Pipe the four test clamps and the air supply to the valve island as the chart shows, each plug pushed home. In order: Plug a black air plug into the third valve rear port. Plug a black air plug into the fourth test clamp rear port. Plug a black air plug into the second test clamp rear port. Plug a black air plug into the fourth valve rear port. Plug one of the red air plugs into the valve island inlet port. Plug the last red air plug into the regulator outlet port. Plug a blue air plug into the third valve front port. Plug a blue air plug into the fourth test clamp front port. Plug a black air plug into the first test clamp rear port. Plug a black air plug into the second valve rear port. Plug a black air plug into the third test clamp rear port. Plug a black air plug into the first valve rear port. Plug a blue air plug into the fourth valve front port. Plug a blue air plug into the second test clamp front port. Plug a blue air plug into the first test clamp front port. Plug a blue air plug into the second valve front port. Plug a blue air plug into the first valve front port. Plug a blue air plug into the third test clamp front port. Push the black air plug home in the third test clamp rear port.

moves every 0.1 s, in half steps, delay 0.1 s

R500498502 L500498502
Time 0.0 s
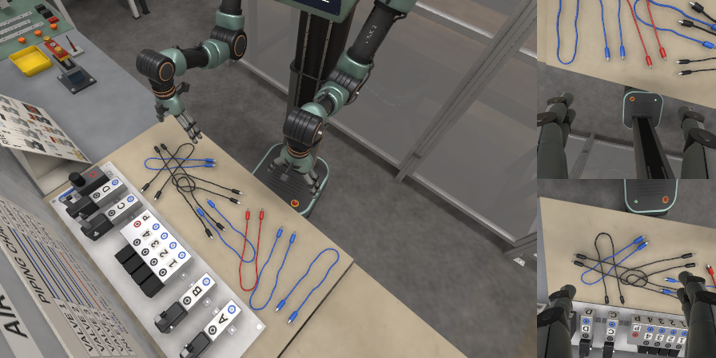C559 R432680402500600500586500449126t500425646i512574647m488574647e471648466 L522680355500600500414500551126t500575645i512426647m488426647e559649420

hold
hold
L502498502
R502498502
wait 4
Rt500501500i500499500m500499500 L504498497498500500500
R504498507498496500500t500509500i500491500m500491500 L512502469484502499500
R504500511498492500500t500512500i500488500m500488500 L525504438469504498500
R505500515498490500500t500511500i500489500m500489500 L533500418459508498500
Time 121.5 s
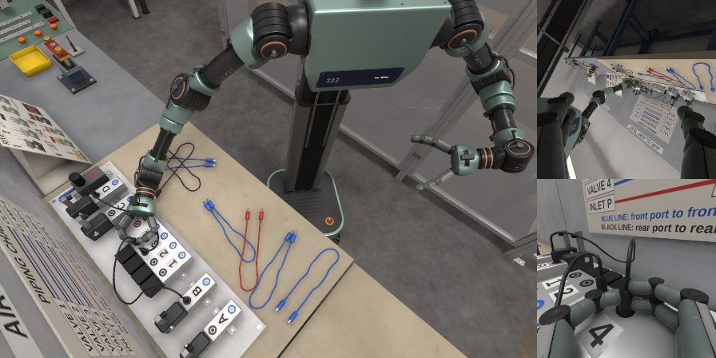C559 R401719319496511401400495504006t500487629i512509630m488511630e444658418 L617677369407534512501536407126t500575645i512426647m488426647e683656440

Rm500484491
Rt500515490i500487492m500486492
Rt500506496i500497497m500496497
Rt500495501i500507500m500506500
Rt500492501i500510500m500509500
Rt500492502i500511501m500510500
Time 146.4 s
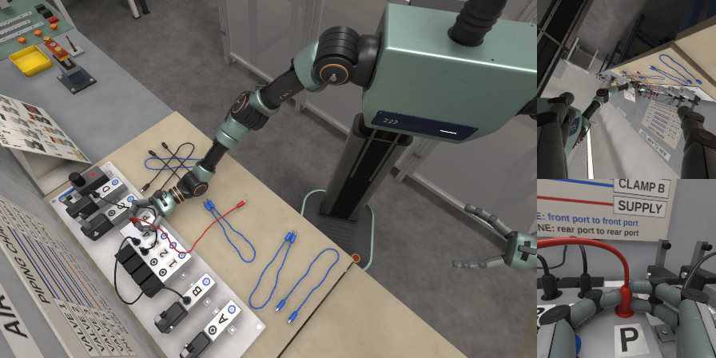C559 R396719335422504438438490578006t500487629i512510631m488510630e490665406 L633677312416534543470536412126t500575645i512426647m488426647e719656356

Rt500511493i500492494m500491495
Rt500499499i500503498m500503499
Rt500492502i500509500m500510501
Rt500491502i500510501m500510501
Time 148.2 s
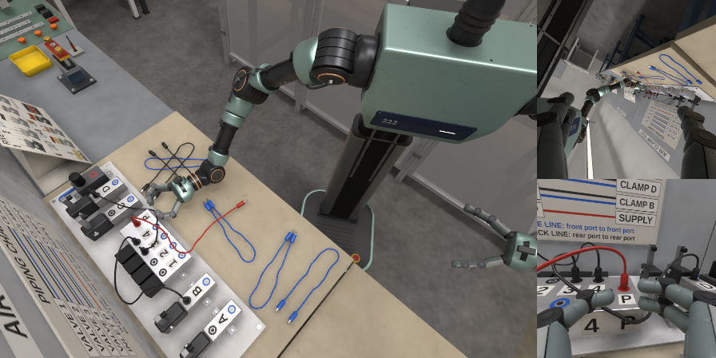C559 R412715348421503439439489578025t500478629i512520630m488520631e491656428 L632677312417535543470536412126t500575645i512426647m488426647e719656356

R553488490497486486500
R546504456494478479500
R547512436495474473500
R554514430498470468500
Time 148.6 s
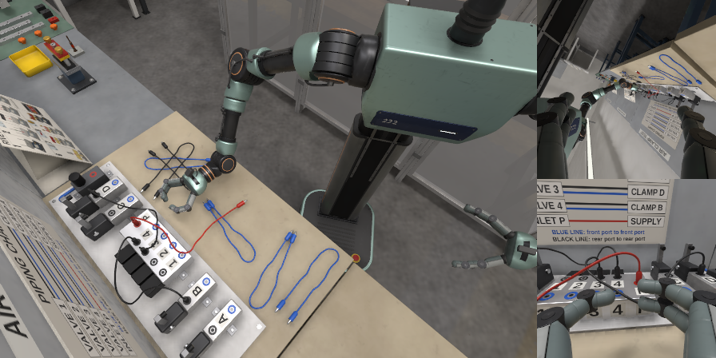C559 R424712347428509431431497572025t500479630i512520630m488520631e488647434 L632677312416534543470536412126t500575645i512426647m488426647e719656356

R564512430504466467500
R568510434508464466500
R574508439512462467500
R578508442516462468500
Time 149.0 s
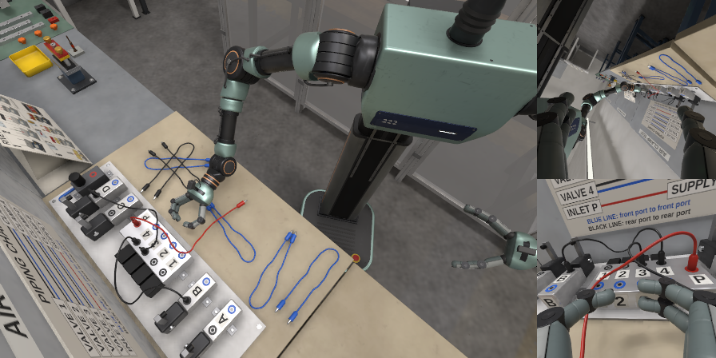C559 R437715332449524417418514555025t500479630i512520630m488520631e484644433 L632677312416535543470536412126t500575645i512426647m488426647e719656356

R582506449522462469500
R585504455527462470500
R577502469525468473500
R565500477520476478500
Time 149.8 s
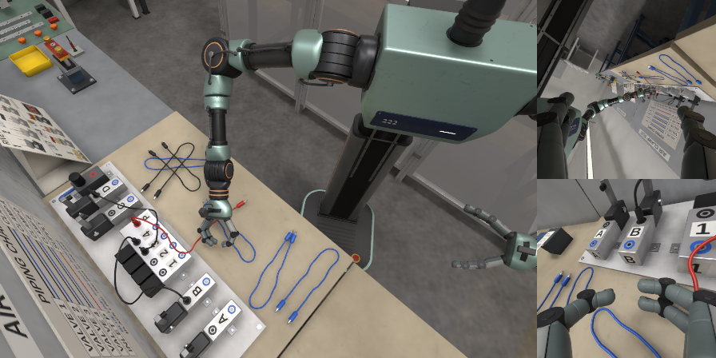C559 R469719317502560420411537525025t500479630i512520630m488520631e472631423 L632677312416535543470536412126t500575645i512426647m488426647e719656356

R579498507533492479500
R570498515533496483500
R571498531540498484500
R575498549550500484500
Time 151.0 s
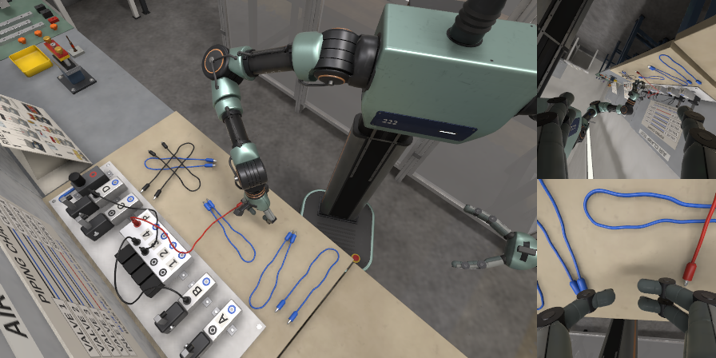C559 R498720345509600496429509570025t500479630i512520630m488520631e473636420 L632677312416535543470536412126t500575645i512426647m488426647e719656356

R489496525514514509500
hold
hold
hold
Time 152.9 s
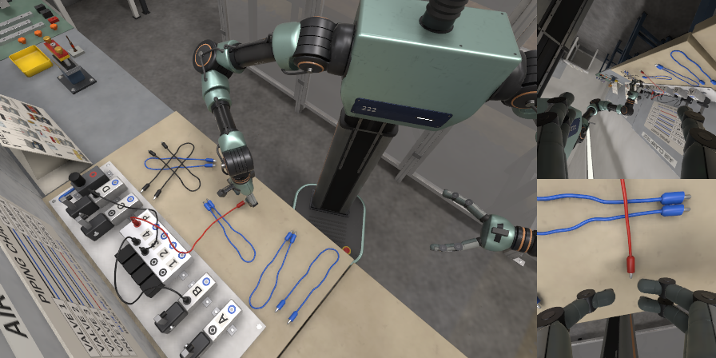C559 R483720363502600506437496578025t500479630i512520630m488520631e463640432 L619677324417535543470536412126t500575645i512426647m488426647e707656368

hold
hold
hold
hold
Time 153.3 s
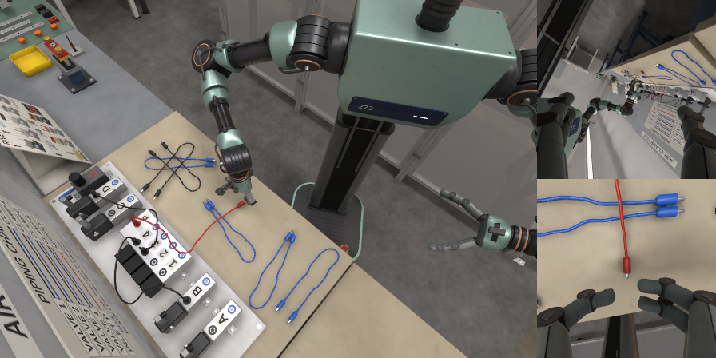C559 R484719361501600507437496578025t500479630i512520630m488520631e462641433 L620678323416534543470537412126t500575645i512426647m488426647e706656369

hold
hold
hold
hold
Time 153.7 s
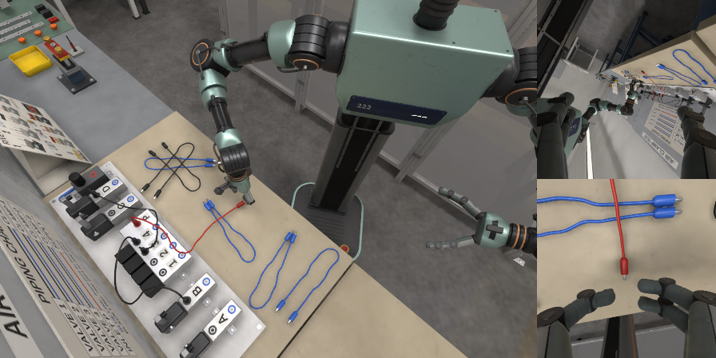C559 R482720363502600506437496578025t500479630i512520630m488520631e462640433 L618677324417535543470536412126t500575645i512426647m488426647e706656369

R502498502
R498504500
R491522498500500498500
R489538494
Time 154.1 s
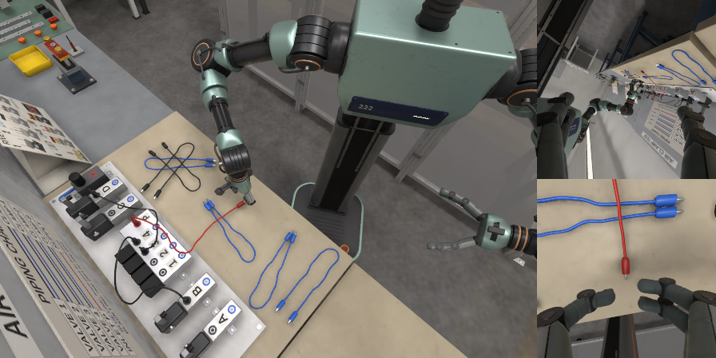C559 R483720362502600507437496577025t500479630i512520630m488520631e462641433 L619677324416534543470536412126t500575645i512426647m488426647e706656369

R489546494500502498500
R493546495
R493546497
R496544499
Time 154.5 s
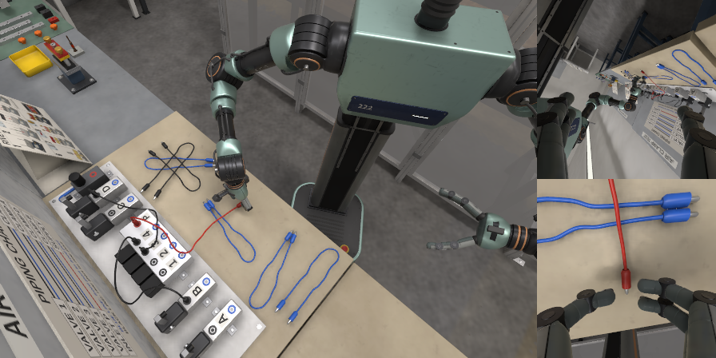C559 R480729361504600507438497578025t500479630i512520630m488520631e472654434 L619677324416535543470536412126t500575645i512426647m488426647e706656369

R498538500
R500526500
R502518500
R500514502
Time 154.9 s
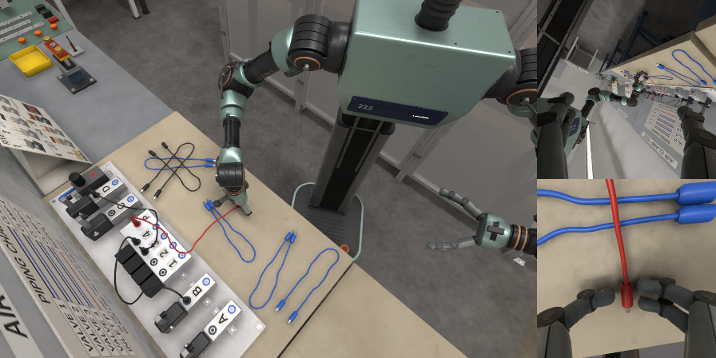C559 R480737360503600507438497578025t500479630i512520630m488520631e479661434 L619677324416535543470536412126t500575645i512426647m488426647e706656369

R500506502500500498500
hold
hold
Rt500504501i500496501m500495500
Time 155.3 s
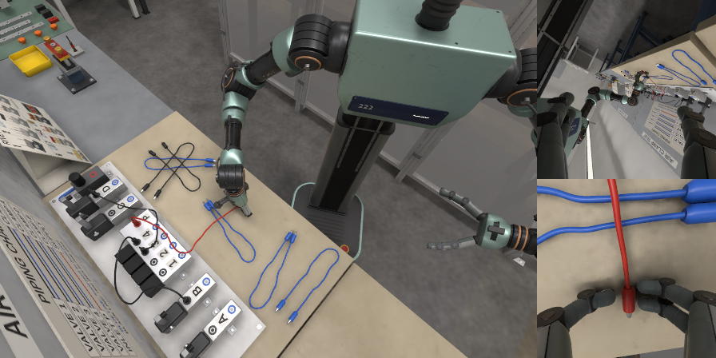C559 R480738360504600506438498578024t500479629i512520630m488520631e480662434 L619677324416534543470536412126t500575645i512426647m488426647e706656369

hold
Ri500496501m500495500
Rt500503501i500496501m500495500
Ri500496501m500495500
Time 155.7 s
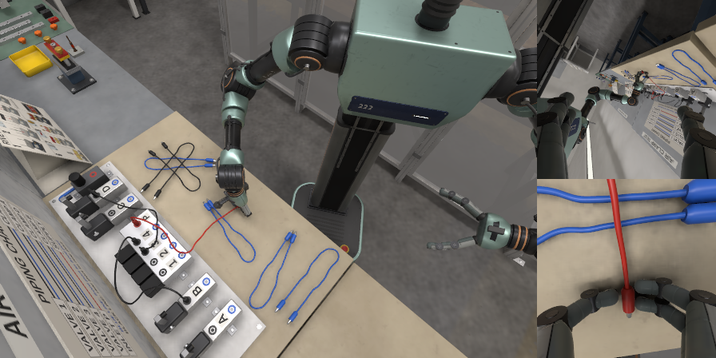C559 R480738360504600506438498578016t500483629i512516630m488516631e480662434 L619677324416534543470536412126t500575645i512426647m488426647e706656369

Rt500502500i500496501m500495500
Rt500503500i500496501m500499500
Rt500498501i500496501m500501500
Rt500499500i500500501m500499499
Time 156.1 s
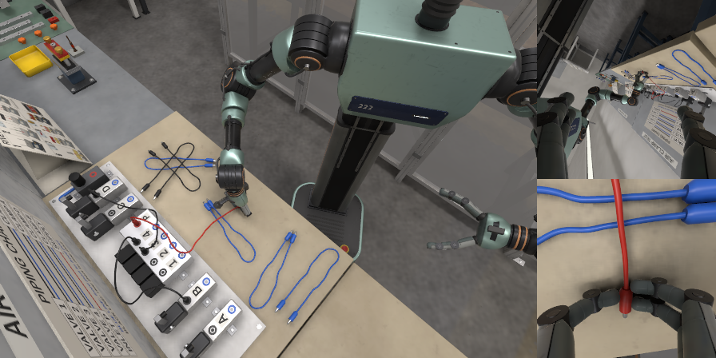C559 R480738360504600506438498578010t500485629i512512630m488512631e480662434 L619677324416534543470536412126t500575645i512426647m488426647e706656369

Rt500507496i500495497m500492496
R501504504500500500500t500515491i500490494m500486492
Rt500518488i500487492m500485491
Rt500517489i500486493m500485491
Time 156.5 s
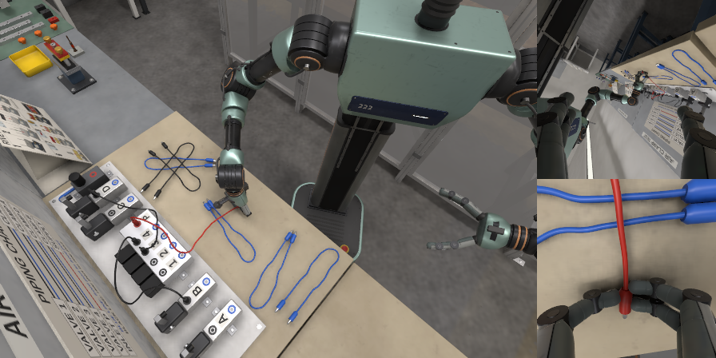C559 R480739360504600506438497578007t500486628i512510629m488511630e480662434 L619677324416535543470536412126t500575645i512426647m488426647e706656369

Rt500516490
hold
Rt500516490m500484491
hold
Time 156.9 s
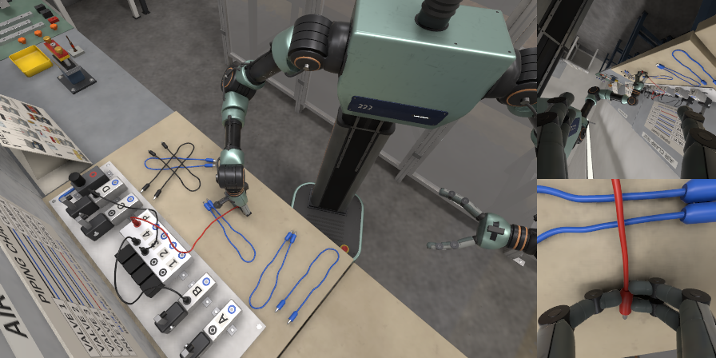C559 R480739360504600506437497578006t500487627i512510629m488511630e480662434 L619677324416535543470536412126t500575645i512426647m488426647e706656369

hold
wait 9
R504486497498498498500
R507472493496492499500
R509466486489482498500t500516491i500487493m500485492
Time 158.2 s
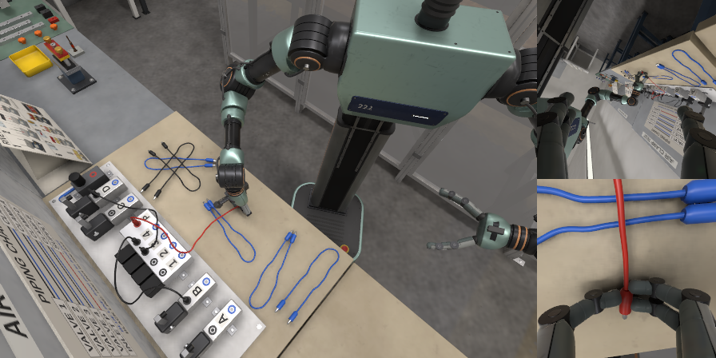C559 R480737360504600505436498577006t500487628i512510629m488510630e480662434 L619677324416534543470536412126t500575645i512426647m488426647e706656369

R514468479485474495500t500512493i500490495m500488494
R519464470478468494500
R521462463476464492500t500512493
R526456454472460493500
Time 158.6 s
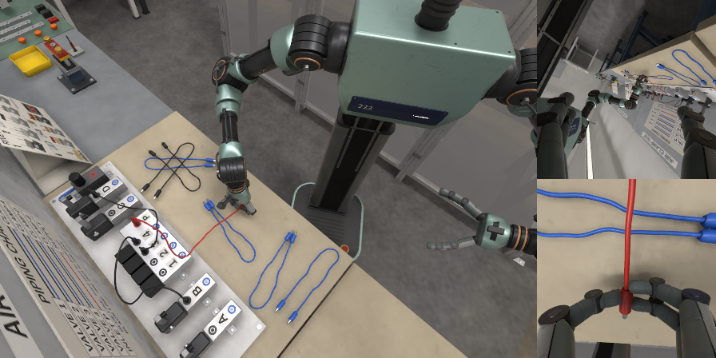C559 R483730354507600494423509563006t500487628i512510630m488511631e474656435 L619677324416534543470536412126t500575645i512426647m488426647e706656369

R526452448468456492500t500513492i500489494m500487493
R526448444466456492500t500512493i500489495
R523446440464456493500t500513492i500489494
R518446435460460494500t500512493
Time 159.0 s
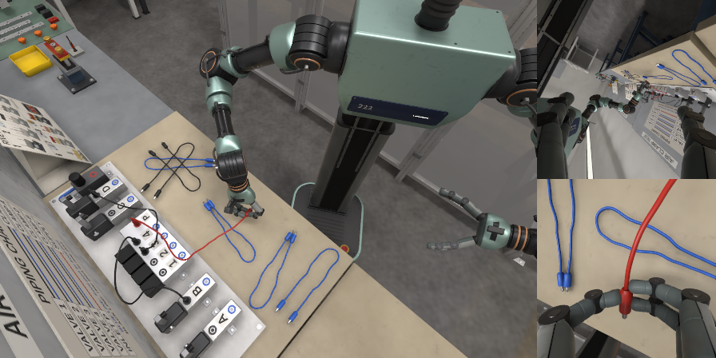C559 R489720342517596476408524532006t500487628i512510630m488511631e466648433 L619677324416534543470536412126t500575645i512426647m488426647e706656369

R513446430456462494500t500513492
R507446429455468497500t500515491i500487493m500485492
R498444427451472497500t500517490i500486492m500484491
R486446427449480500500t500518489i500485491m500483490
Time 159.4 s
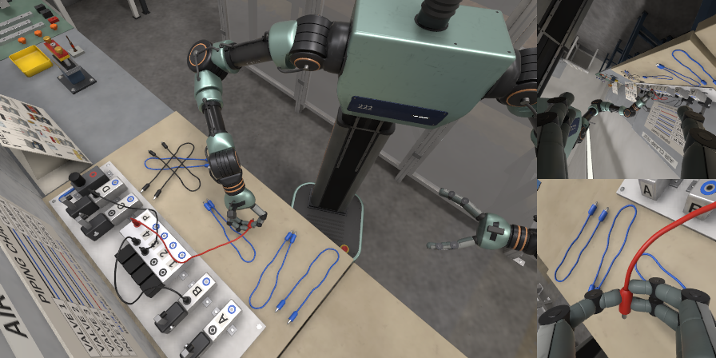C559 R492708327529584454405532498006t500487628i512510630m488510631e460639430 L619677324416535543470536412126t500575645i512426647m488426647e706656369

R474448428445488503500
R459454437446496506500
R446456443447504510500
R432462454450514514500
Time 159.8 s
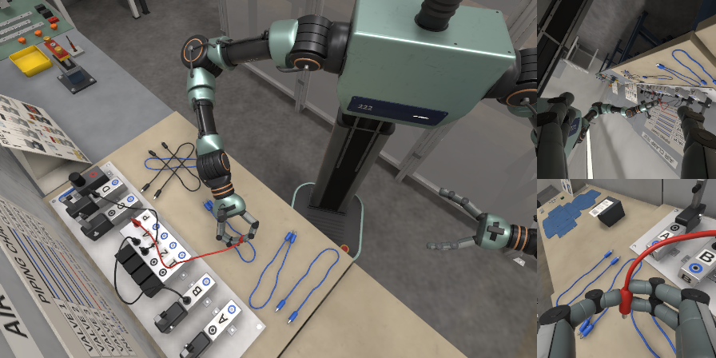C559 R485698311531562428405525480006t500487628i512510630m488510631e457634428 L619677324416535543470536412126t500575645i512426647m488426647e706656369

R424468464452520516500
R416472476456528517500
R412478487461534518500
R412482499467540519500
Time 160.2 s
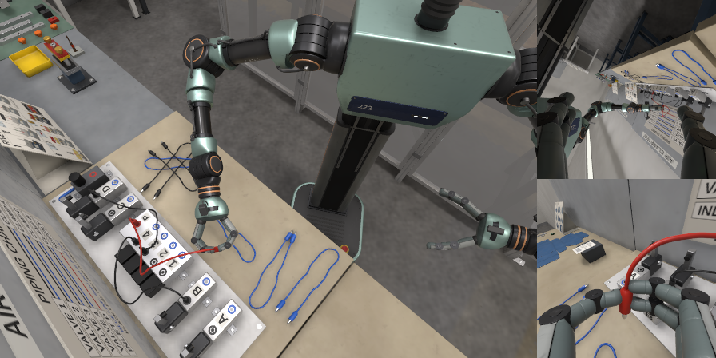C559 R468691304512538408401509490006t500487628i512510630m488510631e458635429 L619677324416535543470536412126t500575645i512426647m488426647e706656369

R408486508469546518500
R411490515477548517500
R416492520480548514500
R421494526486546513500
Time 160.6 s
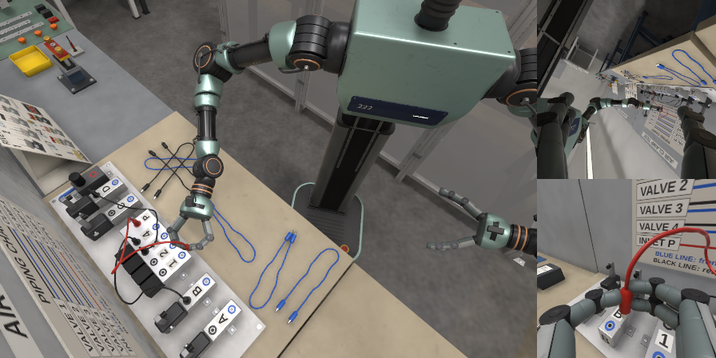C559 R448688305478519404402498522006t500487628i512510630m488510631e463642433 L619677324416535543470536412126t500575645i512426647m488426647e706656369

R432496530491542514500
R443498530496536513500
R452498528498530511500
R473498518499516506500t500516490i500486492m500484491
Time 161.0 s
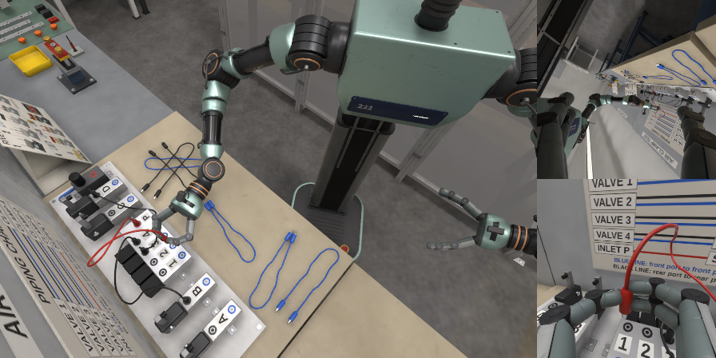C559 R433687310451511414413491548006t500487628i512510630m488510631e468649434 L619677324416535543470536412126t500575645i512426647m488426647e706656369

Rt500513492i500489494m500487493
R500498502500502502500t500512493
hold
hold
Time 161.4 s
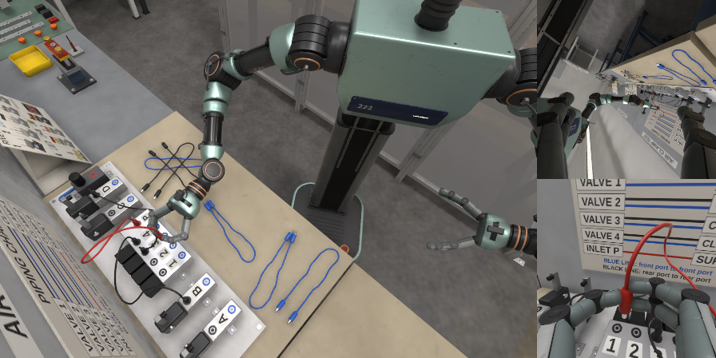C559 R431688312446509416416489553006t500487628i512510630m488510631e469651434 L619677324416535543470536412126t500575645i512426647m488426647e706656369

hold
hold
R500496502
hold
hold
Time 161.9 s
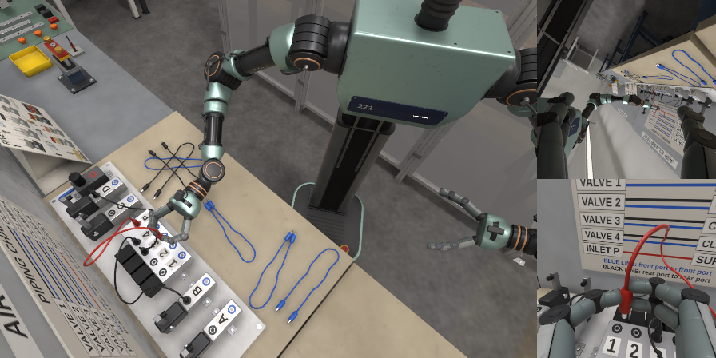C559 R431687312446509416416489553006t500487629i512510630m488510631e469651434 L619677324416535543470536412126t500575645i512426647m488426647e706656369

hold
hold
hold
B498495498
B494486495
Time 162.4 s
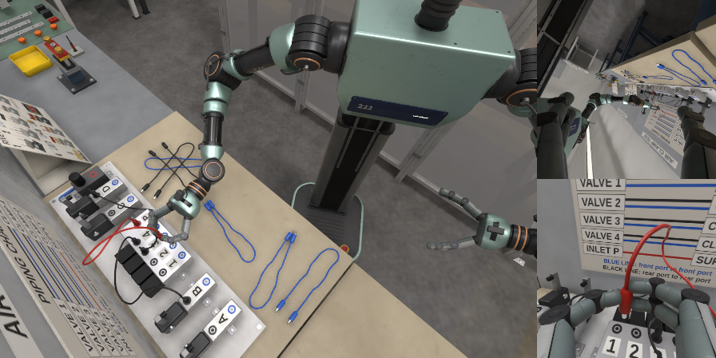C559 R431687312446509416416489553006t500487629i512510630m488510631e469651434 L619677324416535543470536412126t500575645i512426647m488426647e706656369

R497498505 B489475492
B483464488
B479456485
B476448482
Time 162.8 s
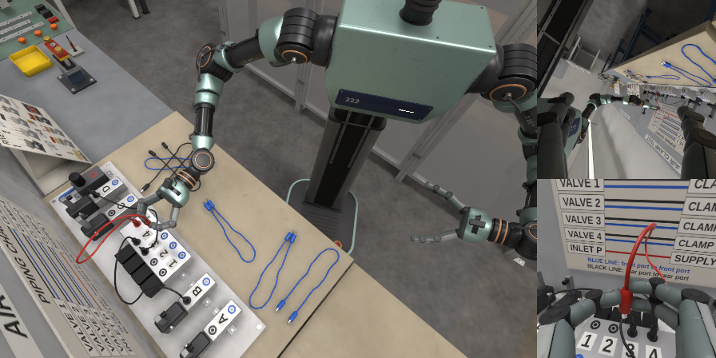C559 R419687324444509418417489555006t500487629i512510630m488510631e461650443 L607678330418534545467536413126t500575645i512426647m488426647e697656372

B474443480
B472441479
B471438479
R501498504 B472440480
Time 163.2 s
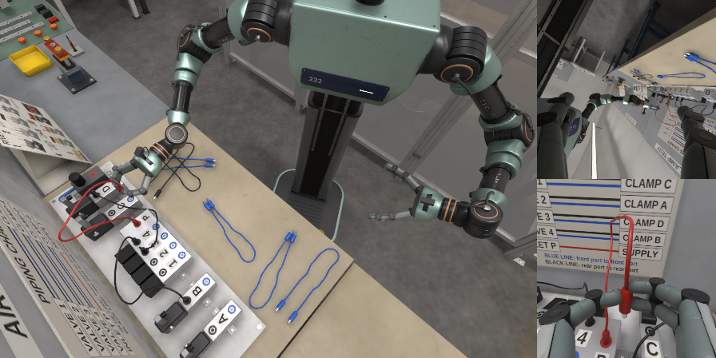C559 R393687351439509421421489560006t500487629i512510630m488510631e443650466 L581678346420534550462536415126t500575645i512426647m488426647e675656382

B473442480
B475447481
B477452483
B482461486
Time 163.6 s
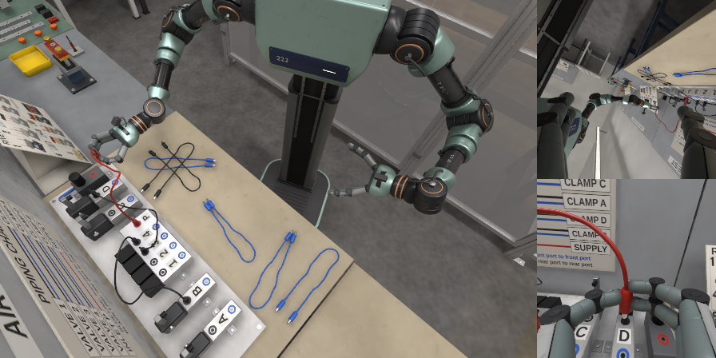C559 R369687379435509425424489564006t500487629i512510630m488511631e426650491 L556677364423535554458536417126t500575645i512426647m488426647e651656394

B486470489
B492481494
B496492497
hold
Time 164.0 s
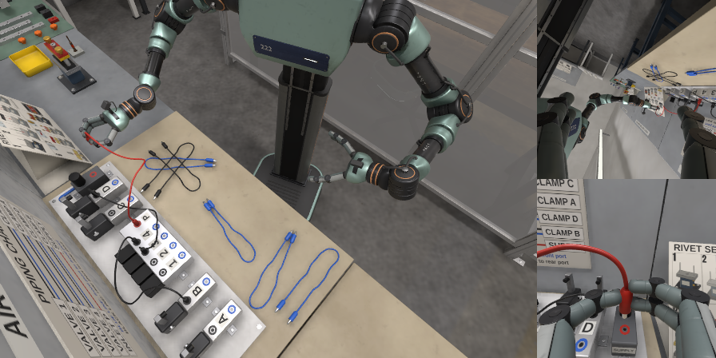C559 R358687393433509426426489566006t500487629i512510630m488511631e417650506 L545677373425535556456536418126t500575645i512426647m488426647e640656401

hold
hold
hold
hold
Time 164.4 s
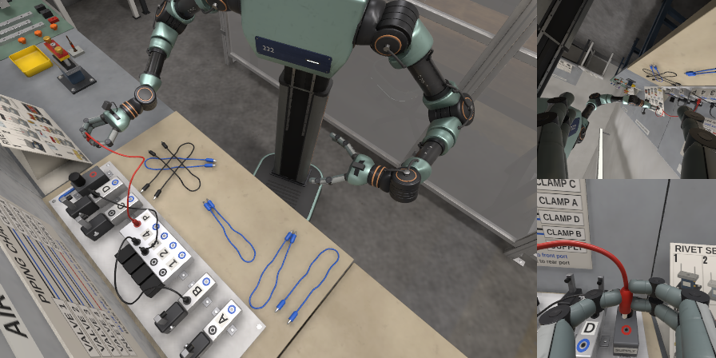C559 R359687392433509427426489566006t500487629i512510630m488511631e417651506 L546678372425534556455536418126t500575645i512426647m488426647e639656401

hold
hold
hold
hold
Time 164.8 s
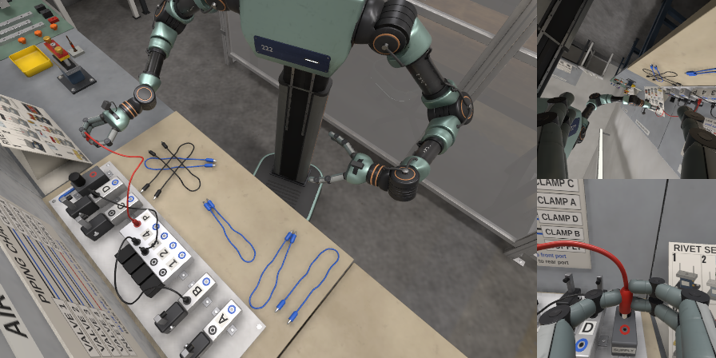C559 R359687393433509427426489566006t500487629i512510630m488511631e417651506 L546677372425535556455536418126t500575645i512426647m488426647e639656402

hold
hold
hold
R491508494493498505500
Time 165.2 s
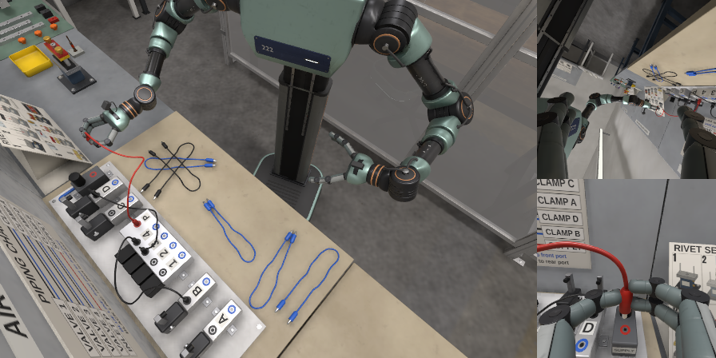C559 R359687392433509427426489566006t500487629i512510630m488511631e417651506 L546677372425535556455536418126t500575645i512426647m488426647e639656402

R478524484490494510500
R471544477494492509500t500514491i500488493
R466558474502494508500t500513492i500489494
R466570474506498501500t500514492i500488494
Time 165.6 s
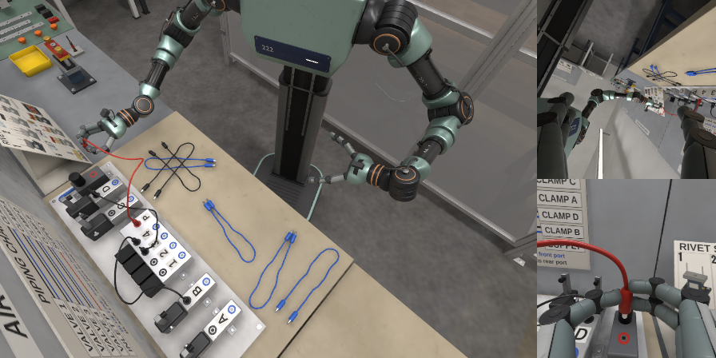C559 R354694389435502424424487564006t500487629i512510630m488511631e423660501 L546677372425535556455536418126t500575645i512426647m488426647e639656402

R468574474507504495500t500515490i500487492m500485491
R473566479504508491500t500517489i500485491m500483490
R480550483502508491500t500518488m500483489
R490528492501504494500
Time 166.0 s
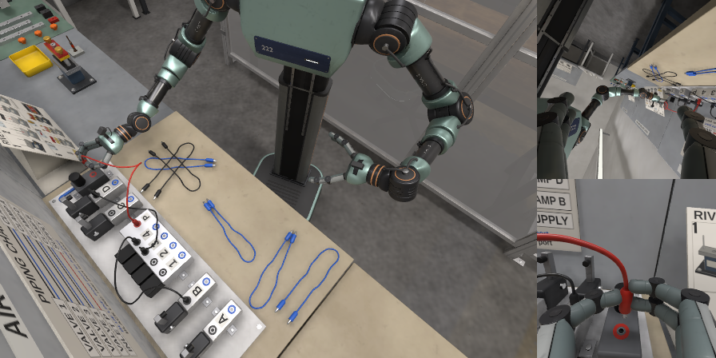C559 R347709383433507426426488566006t500487628i512510630m488510631e428671487 L546677372425535556455536418126t500575645i512426647m488426647e639656402

Rt500516489i500486492m500484490
R500500502t500513492i500488494m500487492
Ri500489494m500487493
hold
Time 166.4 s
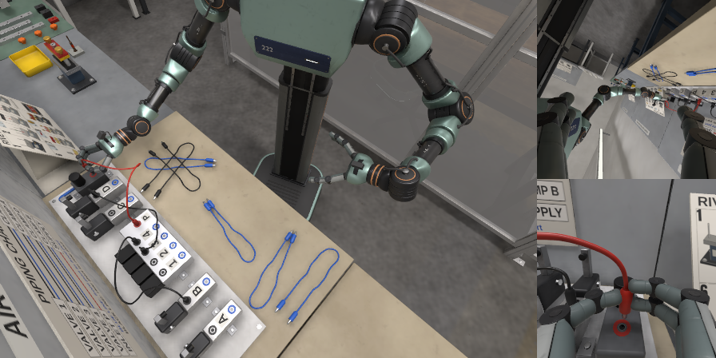C559 R346711382433509427426489567006t500487629i512510630m488510631e429672483 L546677372425535556455536418126t500575645i512426647m488426647e639656402

hold
hold
R500500502498502502500
R503504504494502503500
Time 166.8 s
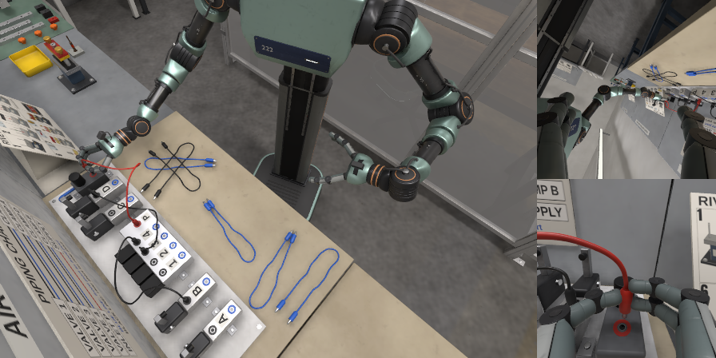C559 R346711382432509427426489567006t500487629i512510630m488511631e429672483 L546677372425535556455536418126t500575645i512426647m488426647e639656402

R505508503493500505500
R506508501493500505500
R504508499494500503500
R502508500
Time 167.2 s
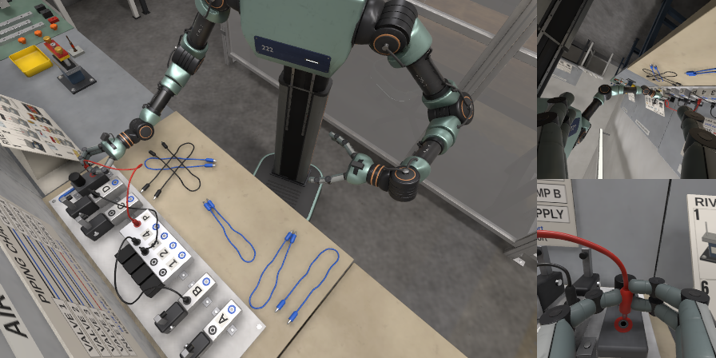C559 R347713382432503427427490568006t500487629i512510630m488511631e431674480 L546677372425535556455536418126t500575645i512426647m488426647e639656402

R502510502
R503512504
R500510502
R500508502
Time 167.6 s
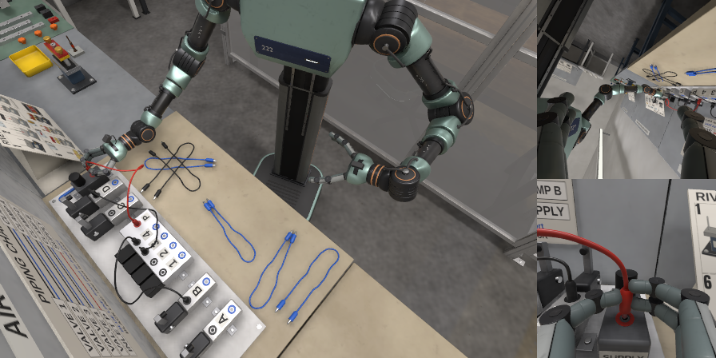C559 R347716382432502427427490568006t500487629i512510630m488511631e432675478 L546677372425535556455536418126t500575645i512426647m488426647e639656402

R500508500
R500512502
R500514502t500515491i500487493m500485491
R500518502t500516489i500486491m500484490
